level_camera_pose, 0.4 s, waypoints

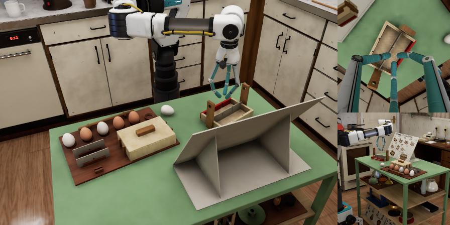R 192 614 918, 0 100 1, -62 -1 78, 17, tips 0 -15 200, 13 8 200, -13 8 200. Base. Camera 737, -2 60 80, 100 3 0
R548654480500600501438499578017t500500500i500500500m500500500 B500500500

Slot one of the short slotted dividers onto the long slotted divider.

R525645471499600501440499580017
